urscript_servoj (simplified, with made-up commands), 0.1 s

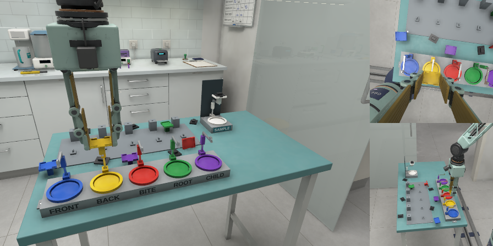R joints 47 11 135 2 33 -48, 361 -339 159, 2 0 -100, -1 -100 0, 46. Torso joints 72. Base. Camera -153 -353 411, 85 -33 -41, -35 -94 2
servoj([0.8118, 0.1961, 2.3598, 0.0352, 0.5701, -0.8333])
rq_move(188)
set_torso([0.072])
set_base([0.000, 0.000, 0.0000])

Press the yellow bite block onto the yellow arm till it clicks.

servoj([0.8137, 0.2011, 2.3606, 0.0399, 0.5672, -0.8397])
rq_move(200)
